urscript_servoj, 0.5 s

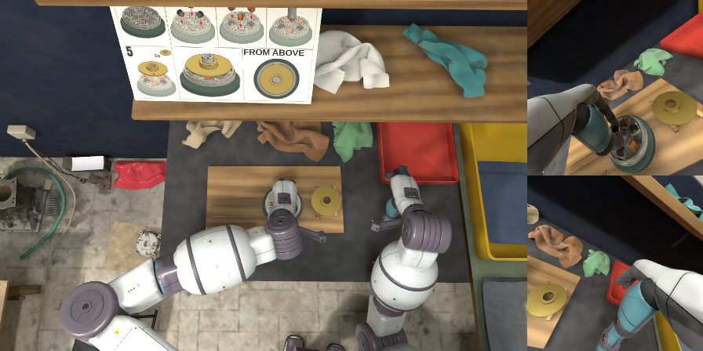R joints 46 -18 -17 123 -24 -110 3, 639 11 169, 0 0 -100, 100 0 0, 119, tips 21 -14 152, 30 130 154, 6 130 155. L joints 78 72 -70 134 31 -77 77, 592 299 92, 4 4 -100, -98 -19 -5, 8, tips 22 -38 153, 24 -77 155, 9 -56 78. Torso joints 450. Base. Camera 369 321 1209, 25 5 -97, 19 -98 0
servoj([0.8039, -0.3221, -0.2964, 2.1535, -0.4110, -1.9167, 0.0607]) # right
rq_move(0) # right
set_thumb([0.021, -0.014, 0.152]) # right
set_index([0.030, 0.130, 0.154]) # right
set_middle([0.006, 0.130, 0.155]) # right
servoj([1.3625, 1.2497, -1.2185, 2.3371, 0.5435, -1.3474, 1.3473]) # left
rq_move(238) # left
set_thumb([0.022, -0.038, 0.153]) # left
set_index([0.024, -0.077, 0.155]) # left
set_middle([0.009, -0.056, 0.078]) # left
set_torso([0.450])
set_base([0.000, 0.000, 0.0000])

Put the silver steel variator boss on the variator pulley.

servoj([1.3532, 1.2478, -1.2218, 2.3338, 0.5322, -1.3418, 1.3515]) # left
rq_move(255) # left
set_thumb([0.023, -0.050, 0.150]) # left
set_index([0.026, -0.065, 0.151]) # left
